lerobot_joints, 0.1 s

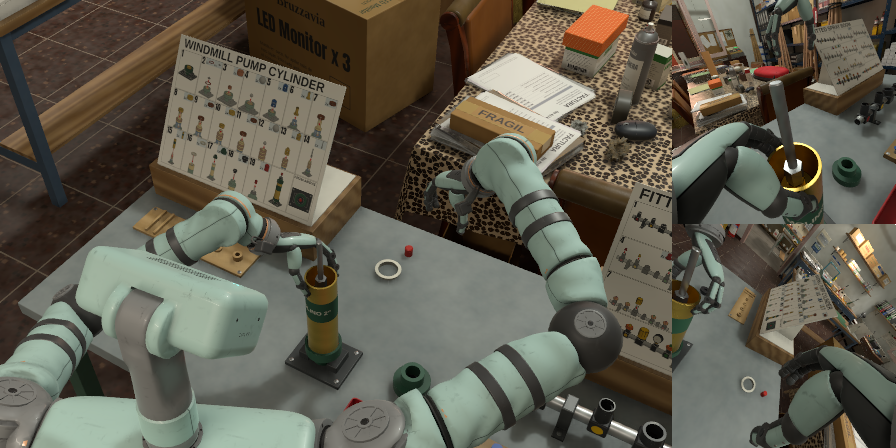R joints 84 84 -60 88 133 -79 6, 547 -328 322, 0 0 -100, 77 64 0, 60, tips 13 3 104, 20 76 105, 5 75 105. L joints 69 21 -41 91 94 -80 61, 471 -115 223, -37 -42 -83, -75 66 0, 50, tips 17 -8 105, 20 -71 105, 4 -69 104. Torso joints 259. Base. Camera -414 -245 1214, 72 8 -69, 10 -100 -1
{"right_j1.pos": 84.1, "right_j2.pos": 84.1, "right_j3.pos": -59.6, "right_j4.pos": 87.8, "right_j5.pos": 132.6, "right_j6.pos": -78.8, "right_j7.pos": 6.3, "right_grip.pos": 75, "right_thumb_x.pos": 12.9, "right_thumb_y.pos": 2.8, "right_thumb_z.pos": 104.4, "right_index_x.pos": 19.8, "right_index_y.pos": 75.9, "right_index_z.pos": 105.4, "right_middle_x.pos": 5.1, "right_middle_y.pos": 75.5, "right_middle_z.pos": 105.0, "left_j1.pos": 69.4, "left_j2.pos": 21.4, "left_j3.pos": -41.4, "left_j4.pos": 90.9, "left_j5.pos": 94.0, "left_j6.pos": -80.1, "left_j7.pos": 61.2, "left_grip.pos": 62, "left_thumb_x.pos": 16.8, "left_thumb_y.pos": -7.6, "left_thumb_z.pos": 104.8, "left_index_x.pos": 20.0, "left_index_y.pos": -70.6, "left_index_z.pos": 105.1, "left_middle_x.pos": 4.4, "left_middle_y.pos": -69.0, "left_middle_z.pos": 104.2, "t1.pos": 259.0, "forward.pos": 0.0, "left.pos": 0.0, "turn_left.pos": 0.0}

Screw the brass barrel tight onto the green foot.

{"right_j1.pos": 84.0, "right_j2.pos": 84.6, "right_j3.pos": -59.4, "right_j4.pos": 88.1, "right_j5.pos": 132.8, "right_j6.pos": -78.8, "right_j7.pos": 6.2, "right_grip.pos": 75, "right_thumb_x.pos": 12.8, "right_thumb_y.pos": 3.0, "right_thumb_z.pos": 104.4, "right_index_x.pos": 19.8, "right_index_y.pos": 76.3, "right_index_z.pos": 105.4, "right_middle_x.pos": 5.1, "right_middle_y.pos": 75.4, "right_middle_z.pos": 105.0, "left_j1.pos": 73.0, "left_j2.pos": 16.8, "left_j3.pos": -38.8, "left_j4.pos": 76.8, "left_j5.pos": 112.0, "left_j6.pos": -87.9, "left_j7.pos": 38.4, "left_grip.pos": 43, "left_thumb_x.pos": 12.5, "left_thumb_y.pos": -32.0, "left_thumb_z.pos": 100.7, "left_index_x.pos": 19.5, "left_index_y.pos": -56.7, "left_index_z.pos": 104.1, "left_middle_x.pos": 5.3, "left_middle_y.pos": -59.2, "left_middle_z.pos": 102.8, "t1.pos": 258.5, "forward.pos": 0.2, "left.pos": 0.0, "turn_left.pos": 0.0}
